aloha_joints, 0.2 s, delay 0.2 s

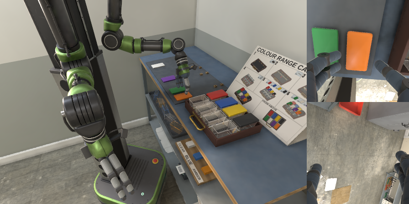R joints 47 -23 126 -2 -109 -13, 294 -427 174, 46 -31 -83, 69 -47 56, 126, tips 0 -75 146, 12 74 147, -12 74 147. L joints 17 -23 108 39 -73 103, 342 230 68, 0 0 -100, 61 -79 0, 59, tips 0 39 146, 12 -38 147, -12 -38 147. Torso joints 816. Base. Camera 513 -628 643, -31 73 -60, 94 33 -9
[0.291, -0.398, 1.886, 0.681, -1.272, 1.798, 0.47, 0.000, 0.039, 0.146, 0.012, -0.038, 0.147, -0.012, -0.038, 0.147, 0.814, -0.397, 2.198, -0.027, -1.906, -0.225, 1.00, 0.000, -0.075, 0.146, 0.012, 0.074, 0.147, -0.012, 0.074, 0.147, 0.816, 0.000, 0.000, 0.000]

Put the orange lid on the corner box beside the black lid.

[0.291, -0.377, 1.774, 0.701, -1.208, 1.730, 0.48, 0.000, 0.039, 0.145, 0.012, -0.038, 0.147, -0.012, -0.037, 0.146, 0.813, -0.397, 2.198, -0.027, -1.905, -0.225, 1.00, 0.000, -0.075, 0.146, 0.012, 0.074, 0.147, -0.012, 0.074, 0.147, 0.816, 0.000, 0.000, 0.000]
